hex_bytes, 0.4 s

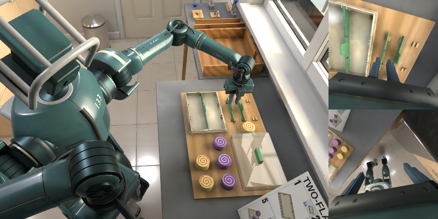R -93 525 159, 0 100 0, -52 0 -86, 110. L 311 864 761, -1 100 -1, 100 1 5, 19. Base. Camera 947, 0 77 64, 100 0 0

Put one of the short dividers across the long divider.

8008008008008008000008328079A18018007E5D47800800800
